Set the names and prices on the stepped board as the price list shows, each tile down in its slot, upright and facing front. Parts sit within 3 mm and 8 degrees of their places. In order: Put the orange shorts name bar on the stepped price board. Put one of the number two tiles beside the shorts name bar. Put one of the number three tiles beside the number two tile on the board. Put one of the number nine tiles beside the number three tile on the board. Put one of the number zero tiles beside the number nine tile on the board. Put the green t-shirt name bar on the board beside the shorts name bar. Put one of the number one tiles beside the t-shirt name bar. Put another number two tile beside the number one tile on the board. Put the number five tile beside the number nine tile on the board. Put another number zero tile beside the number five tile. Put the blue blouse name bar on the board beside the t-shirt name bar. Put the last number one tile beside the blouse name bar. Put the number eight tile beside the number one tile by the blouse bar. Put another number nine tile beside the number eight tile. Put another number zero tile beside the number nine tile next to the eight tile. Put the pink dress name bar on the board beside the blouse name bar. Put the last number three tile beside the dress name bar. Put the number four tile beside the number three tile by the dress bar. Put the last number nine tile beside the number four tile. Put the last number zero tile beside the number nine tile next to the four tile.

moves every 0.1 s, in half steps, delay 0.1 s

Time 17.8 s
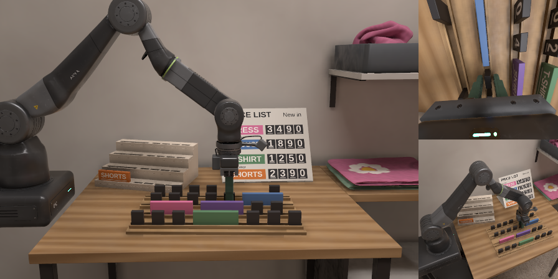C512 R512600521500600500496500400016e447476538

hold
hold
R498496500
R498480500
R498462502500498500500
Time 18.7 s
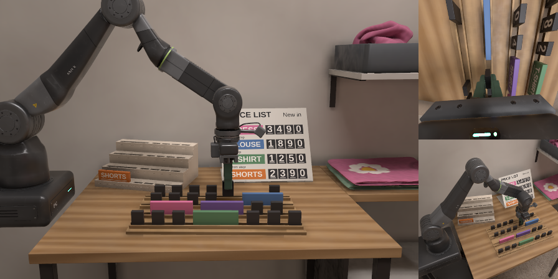C512 R510590522500600500504500400011e441470538

R452468532498440500500
R449476534500434500500
R447482536500432502500
R445486537500432502500
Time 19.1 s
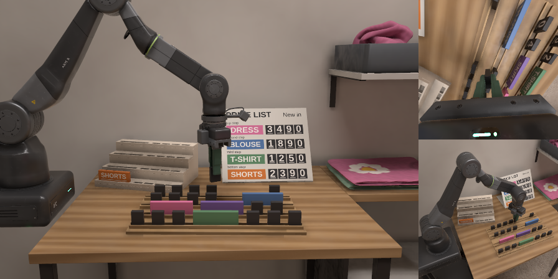C512 R501582528501600500546500411011e432462542

R445490537500432500500
R445494537500434500500
R445498537500434500500
R445498537500432500500
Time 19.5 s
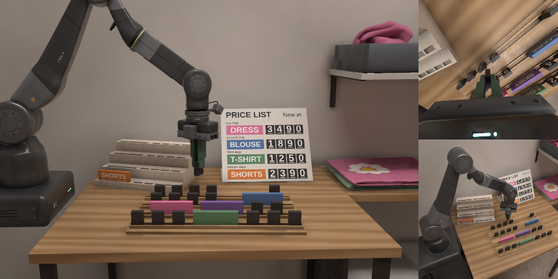C512 R489580536500600500583500445011e424456546

R445500537500432500500
R445502537500432500500
R445504537500432500500
R445506537500432500500
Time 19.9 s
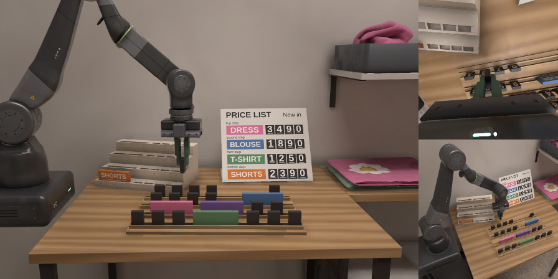C512 R478581544500600500600500493011e417452549

R445506537500432500500
R445508537500434502500
R445510537500434502500
R445512535500432500500
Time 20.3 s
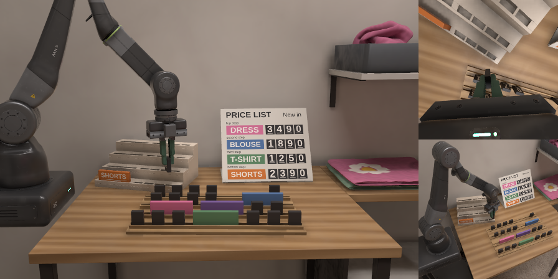C512 R468582551500600500593500537011e411449553

R447514534502432500500
R447514534502434500500
R447518534500440500500
R447520534500446500500
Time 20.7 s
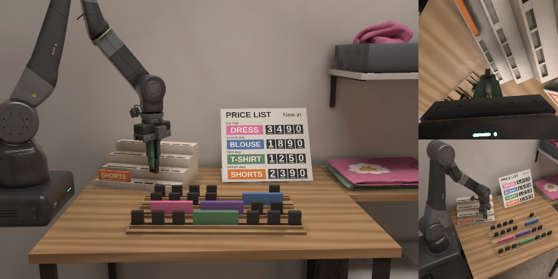C512 R455585560500600500559500581011e406448557

R450526532500460500500
R456532530502474500500
R471530518502488500500
R489524507500496500500
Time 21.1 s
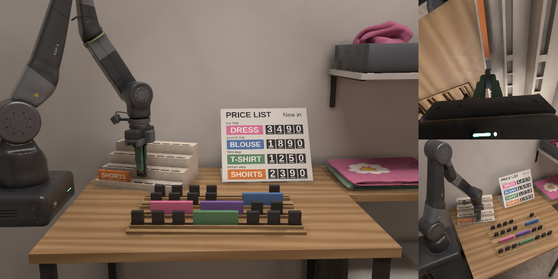C512 R444591567500600500531500595011e405449563

R496512500
hold
hold
hold
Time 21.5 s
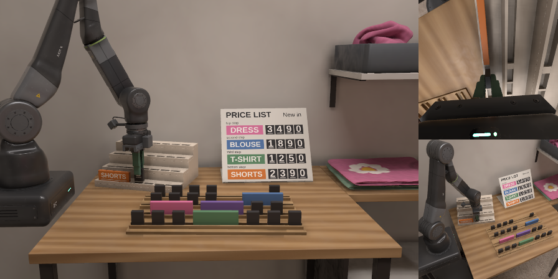C512 R443595568500600500529500596011e407450566

hold
hold
R500500498
R502500498
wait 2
R498500498
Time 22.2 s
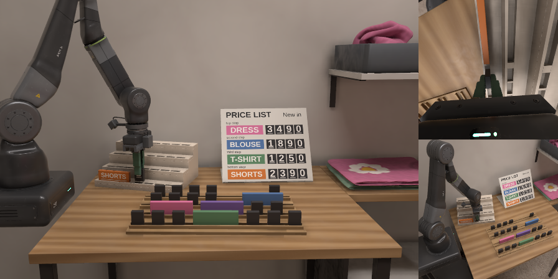C512 R443595568500600500529500596011e408450566

hold
R496500500
R492502501
R490504501
R494506500
R498508500
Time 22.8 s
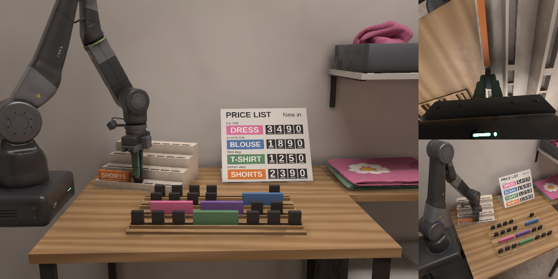C512 R442595568500600500529500596011e408450566

R498510500
R498512500
R500510500
R500510498
